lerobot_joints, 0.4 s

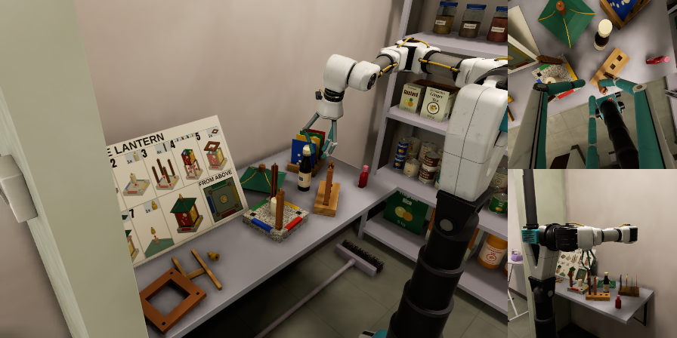R joints 90 24 -90 127 81 -95 -117, 452 21 244, 16 -5 -99, -77 -63 -9, 34, tips 0 -23 199, 20 12 200, -20 11 199. Torso joints 515. Base. Camera -206 916 808, 64 -58 -50, -67 -75 1
{"j1.pos": 90.0, "j2.pos": 24.1, "j3.pos": -90.3, "j4.pos": 126.8, "j5.pos": 81.3, "j6.pos": -94.9, "j7.pos": -116.8, "grip.pos": 19, "thumb_x.pos": 0.0, "thumb_y.pos": -23.2, "thumb_z.pos": 199.4, "index_x.pos": 20.2, "index_y.pos": 11.6, "index_z.pos": 199.6, "middle_x.pos": -20.2, "middle_y.pos": 11.5, "middle_z.pos": 199.0, "t1.pos": 514.9, "forward.pos": 0.0, "left.pos": 0.0, "turn_left.pos": 0.0}

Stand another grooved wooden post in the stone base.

{"j1.pos": 86.3, "j2.pos": 34.2, "j3.pos": -87.7, "j4.pos": 127.2, "j5.pos": 87.3, "j6.pos": -92.2, "j7.pos": -116.7, "grip.pos": 20, "thumb_x.pos": 0.0, "thumb_y.pos": -23.4, "thumb_z.pos": 199.5, "index_x.pos": 20.4, "index_y.pos": 11.8, "index_z.pos": 199.7, "middle_x.pos": -20.4, "middle_y.pos": 11.7, "middle_z.pos": 199.1, "t1.pos": 514.9, "forward.pos": 0.0, "left.pos": -0.1, "turn_left.pos": 0.0}
